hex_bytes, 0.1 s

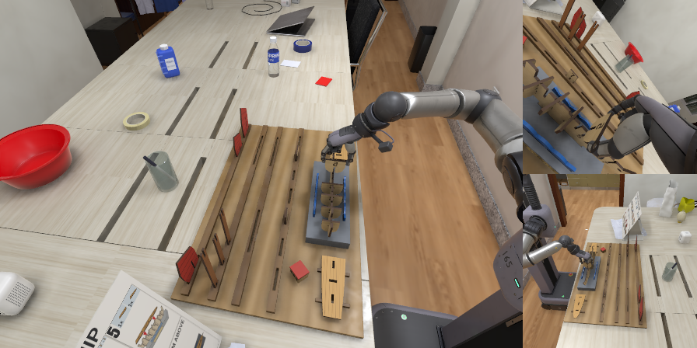R 183 554 565, 0 100 -1, -98 0 20, 34, tips 14 8 104, 13 71 105, 5 37 52, -8 37 47. Base. Camera 711, -4 73 69, 100 5 0

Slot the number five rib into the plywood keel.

7FE803807800800800C2D800800800800800800800800800800800800800800800
